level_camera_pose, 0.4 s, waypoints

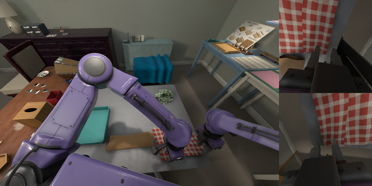R 319 540 106, 4 96 -27, -14 27 95, 32. L 143 540 75, 3 98 -19, 15 -19 -97, 32. Base. Camera 591, 0 75 66, 100 0 0
R580635276504596473486527595032 L536635269503598481515481403032 B500500500

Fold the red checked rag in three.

R578631283502598481485519597036 L534631275501599488515488402036
